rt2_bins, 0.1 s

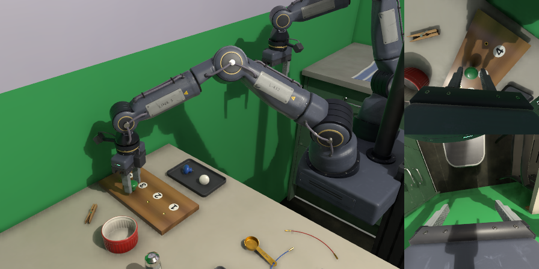R 373 58 204, 0 0 -100, 0 100 0, 110. L 412 660 43, 0 1 -100, 44 -90 -1, 41. Camera -351 1087 727, 63 -58 -52, -68 -73 -1

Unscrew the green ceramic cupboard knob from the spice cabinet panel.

0 128 128 128 128 128 128 0 128 128 129 128 128 83 161
